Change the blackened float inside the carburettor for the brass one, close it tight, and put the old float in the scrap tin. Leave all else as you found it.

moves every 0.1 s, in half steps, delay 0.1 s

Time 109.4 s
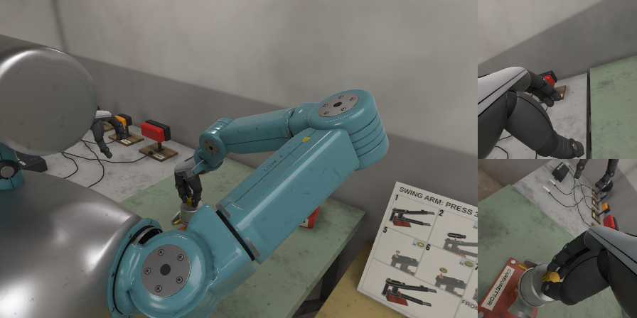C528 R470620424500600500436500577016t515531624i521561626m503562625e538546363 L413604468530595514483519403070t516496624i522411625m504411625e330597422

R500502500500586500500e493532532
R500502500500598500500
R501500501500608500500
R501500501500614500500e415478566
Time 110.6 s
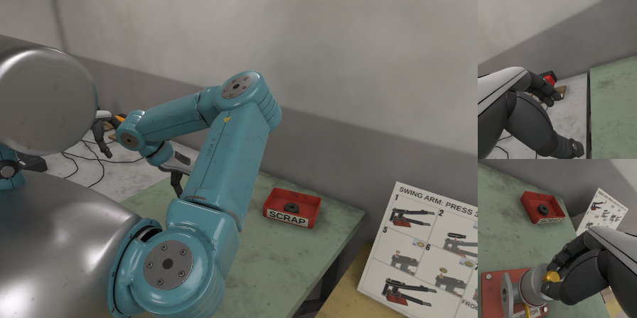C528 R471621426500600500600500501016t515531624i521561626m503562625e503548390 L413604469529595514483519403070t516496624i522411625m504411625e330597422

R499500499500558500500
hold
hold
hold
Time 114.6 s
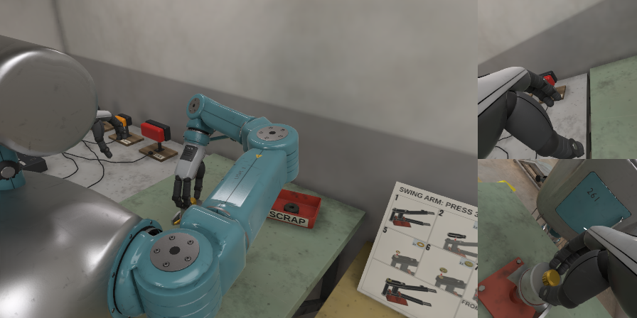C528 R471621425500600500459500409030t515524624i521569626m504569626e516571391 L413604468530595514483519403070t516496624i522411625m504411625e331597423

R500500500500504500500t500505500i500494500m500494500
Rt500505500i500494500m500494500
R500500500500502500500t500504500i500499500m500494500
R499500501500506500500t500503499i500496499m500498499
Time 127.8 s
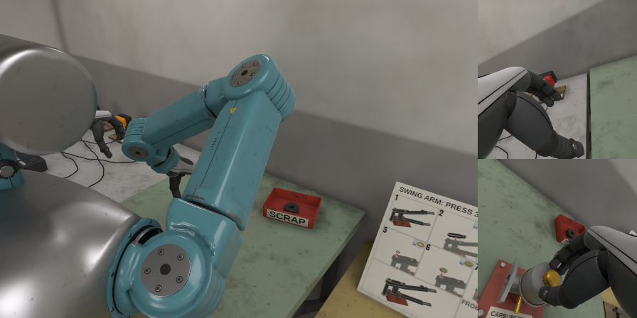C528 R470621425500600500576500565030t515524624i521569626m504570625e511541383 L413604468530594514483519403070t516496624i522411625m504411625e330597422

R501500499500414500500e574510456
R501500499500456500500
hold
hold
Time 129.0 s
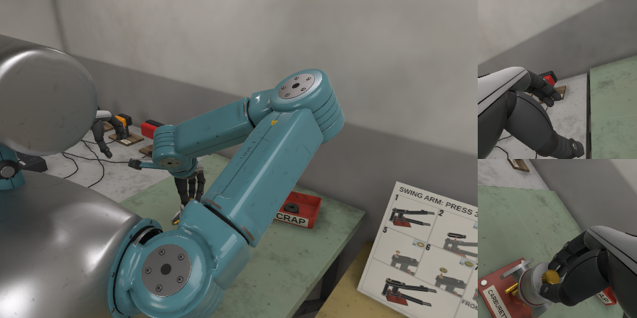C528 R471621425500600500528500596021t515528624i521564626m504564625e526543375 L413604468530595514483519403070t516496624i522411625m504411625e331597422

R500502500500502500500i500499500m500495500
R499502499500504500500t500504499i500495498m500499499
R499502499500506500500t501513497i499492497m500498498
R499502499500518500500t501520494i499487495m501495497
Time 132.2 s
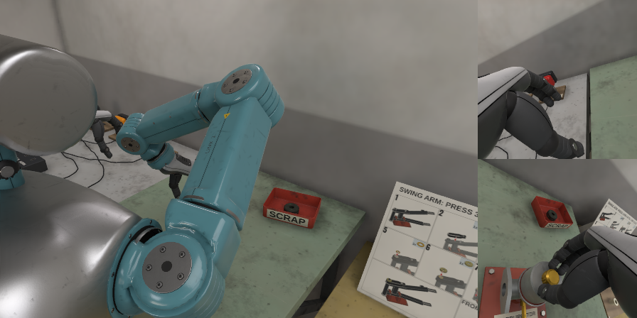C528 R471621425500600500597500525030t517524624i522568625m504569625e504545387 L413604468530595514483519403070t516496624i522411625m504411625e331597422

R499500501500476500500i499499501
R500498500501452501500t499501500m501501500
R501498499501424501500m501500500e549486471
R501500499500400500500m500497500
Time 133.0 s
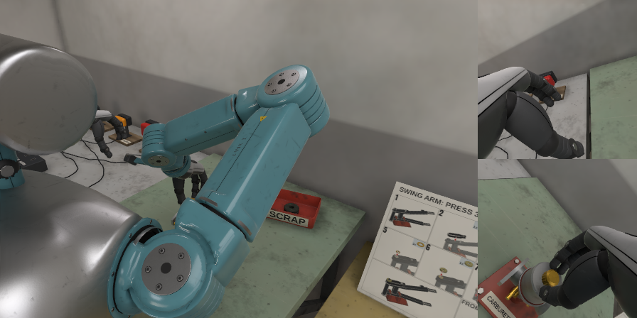C528 R470621425500600500539500592030t515524624i521569626m504570625e523543377 L413604468530594514483519403070t516496624i522411625m504411625e330597422

hold
hold
hold
R501500501t500504500i500494500m500495500
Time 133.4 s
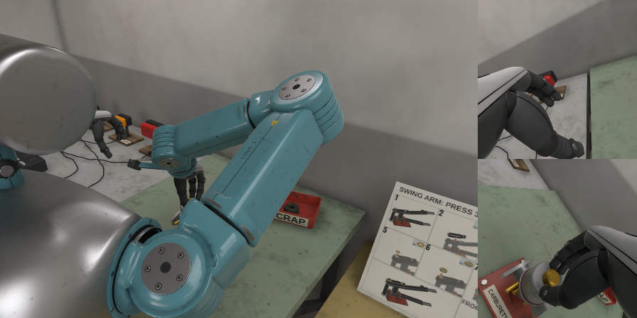C528 R470621425500600500528500596030t515524624i521569626m504570625e526544375 L413604468530595514484519403070t516496624i522411625m504411625e330597422

R501502501500500503500
Ri500494499m500495500
R500502500500500500500t500503500i500494499m500495500
Rt500503500i500499500m500495500
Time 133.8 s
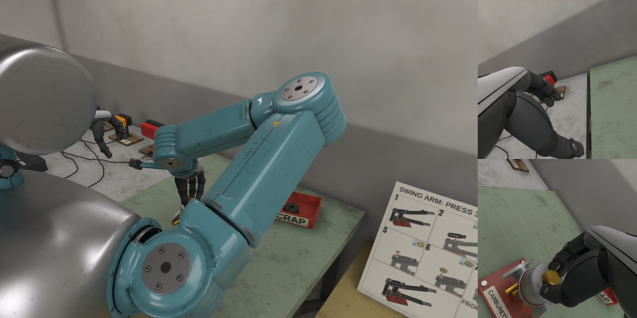C528 R471621425499600500528500596022t515528624i521565626m504565625e527544375 L413604468530595514483519403070t516496624i522411625m504411625e330597422

R500500500500502500500t500499500m500495500
R501500499500504500500i500499500m500499500
R501500499500508500500t501507499i500494499m500498499
R499500499500518500500t501513497i500490497m500497498e481492510
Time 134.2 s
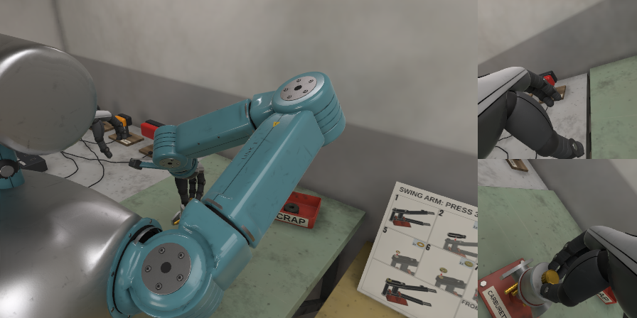C528 R471621425499600500530500595020t515528624i521564626m504561626e526544375 L413604468530595514483519403070t516496624i522411625m504411625e330597422

R500502500500534500500t501516496i500489497m500495498
R500502500499558499500i499489496m500495498
R499500501499580499500t503516495i499488496m501494498e433494540
R500500500500590500500t506518495i498487496m501493498
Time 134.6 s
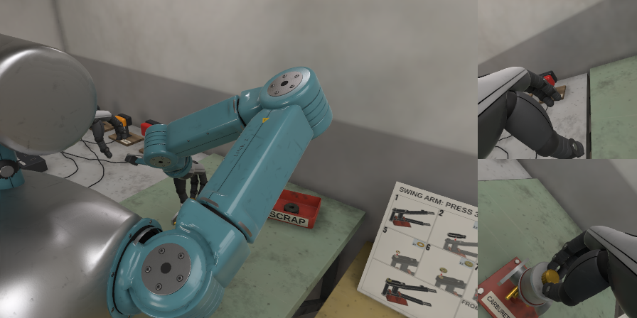C528 R471621425499600500552500585016t512530624i522562625m504561625e520543379 L413604468530595514484519403070t516496624i522411625m504411625e331597422

R500500500500586500500t508519494m501492497e437502532
R501500499499554499500m500491496
R501502496499522499500
hold
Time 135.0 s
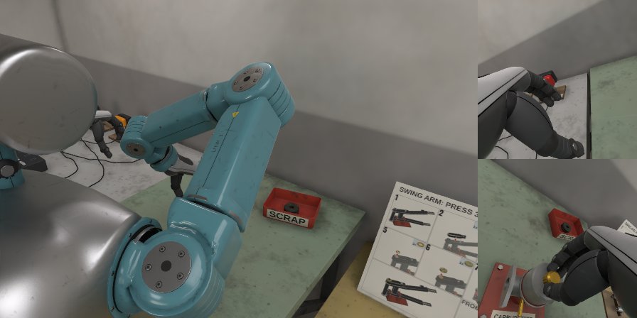C528 R470621426499600500589501545015t512531624i522560625m504563626e508543385 L412604469530595514484519403070t516496624i522411625m504411625e331597422

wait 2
Rt504509498i499494498m500495498
Rt500499500i500499500m500499500
Ri500501500m500501500
Rt500498500i500502500m500502500
R503502497t500498500i499502500m500503500
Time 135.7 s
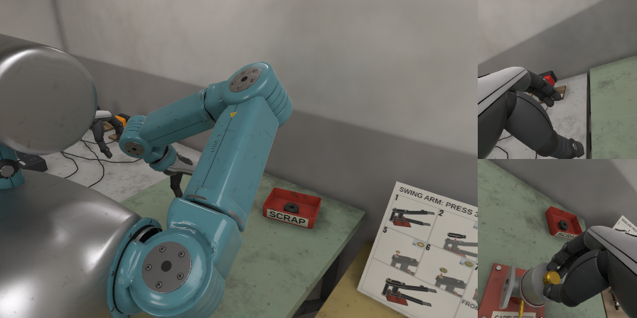C528 R470621425500600500590500543018t511529624i522563626m503563626e508543386 L413604469530595514483519403070t516496624i522411625m504411625e330597422

Rt500498500i499501500m500503500
Rt502491500i499509499m500509500
Rt503487500i499517499m501516499
Rt503483500i499525498m501522498
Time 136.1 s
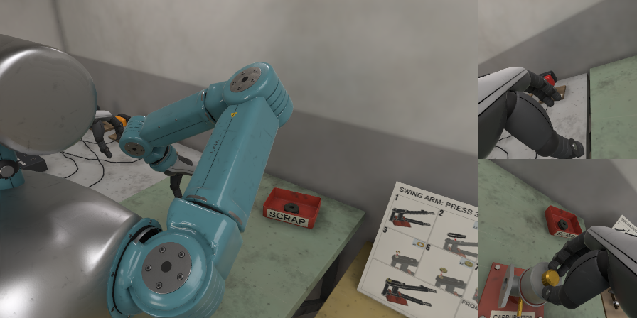C528 R471621425500600500590500543029t512524624i521568625m503569625e508543385 L413604468530595514483519403070t516496624i522411625m504411625e331597422

R500500500t502482500i500520499m501526497
Rt501488500i500510500m500516499
Rm500503501
Rm500496502
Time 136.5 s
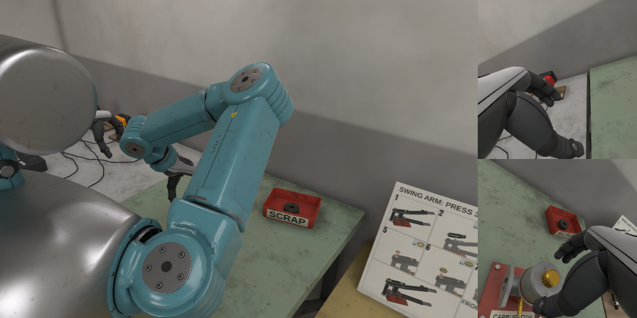C528 R471621425499600500590501543072t515506624i521590625m504595623e508544386 L413604468530595514483519403070t516496624i522411625m504411625e330597422

Rm500495501
hold
Rm500499500
R500488500
R500468500
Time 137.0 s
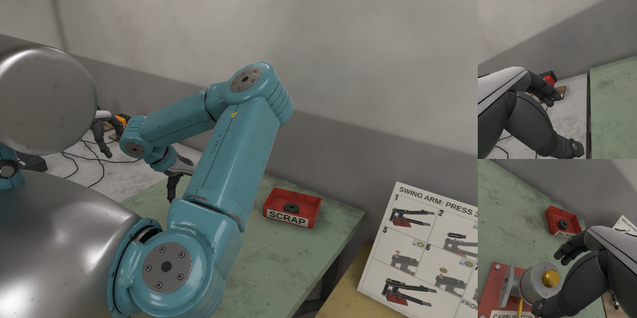C528 R471621425499600500590501543070t515504624i521590625m504590625e508543386 L413604468530595514483519403070t516496624i522411625m504411625e330597422

R503446500500498500500
R507434501503494500500
R511440499507484498500
R514458499510474498500
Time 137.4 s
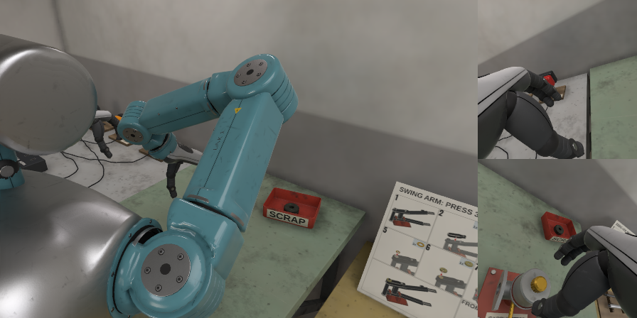C528 R471611425499600501589500545070t515504624i521590625m504590625e510539382 L413604468530595514483519403070t516496624i522411625m504411625e330597422

R517470499513468498500
R520474499515468498500e543484461
R520474499515468498500e546486458
R521474500514466496500
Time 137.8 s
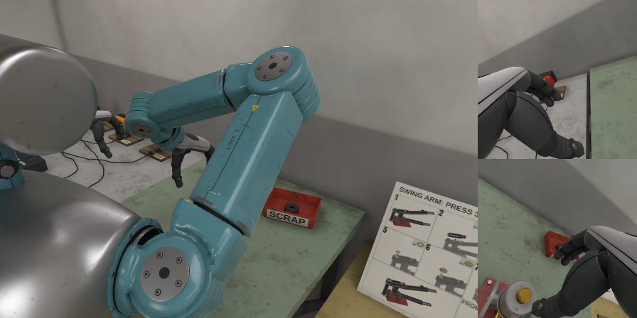C528 R474604425500600508580495560070t515504624i521590625m504590625e518535374 L413604468530595514483519403070t516496624i522411625m504411625e330597422

R521476500514468496500
R520478499513470498500
R515482498511474499500
R511486499508480499500
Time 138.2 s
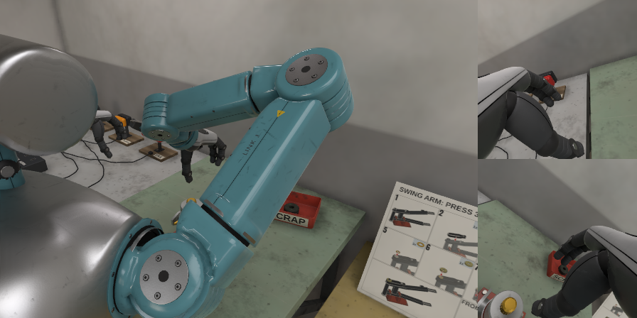C528 R479598425499598520561485578070t515504624i521590625m504590625e528535366 L413604468530594514483519403070t516496624i522411625m504411625e330597422

R507492501504490498500
R503496500501496499500
hold
R500500500
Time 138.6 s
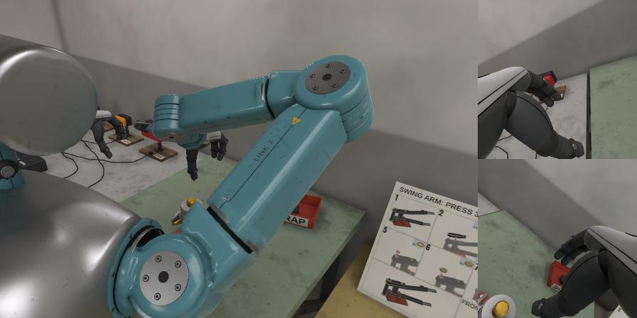C528 R481596425498597524553481583070t515504624i521590625m504590625e532536362 L413604468530595514483519403070t516496624i522411625m504411625e330597422

hold
hold
hold
hold
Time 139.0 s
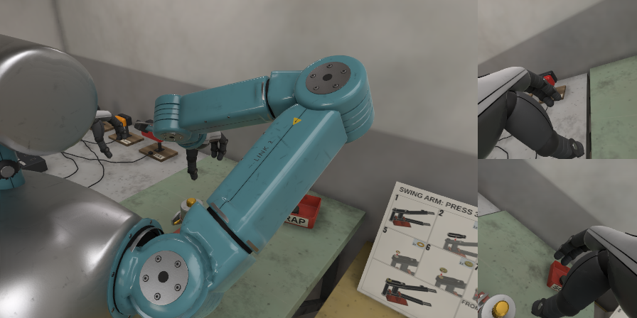C528 R481596426498597524553481583070t515504624i521590625m504590625e532536362 L413604468530595514483519403070t516496624i522411625m504411625e331597422

hold
hold
hold
hold
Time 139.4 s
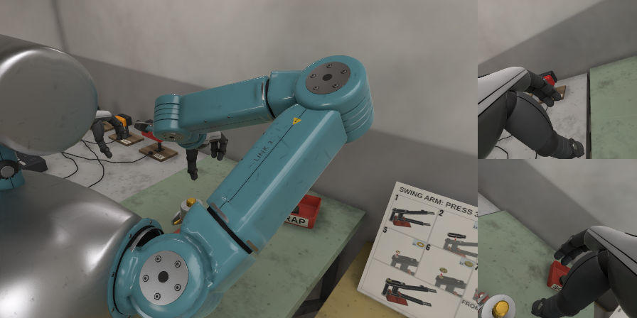C528 R481596425498597524553481583070t515504624i521590625m504590625e532536362 L413604468530595514483519403070t516496624i522411625m504411625e331597422

done
